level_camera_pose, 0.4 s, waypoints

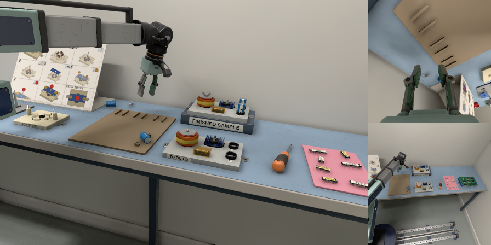R -132 290 1008, -22 97 11, -73 -9 -68, 42. Base. Camera 388, 2 38 93, 100 -6 0
R467572502478597511427491432042 B500500500

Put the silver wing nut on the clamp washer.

R453579523470594515450498413042
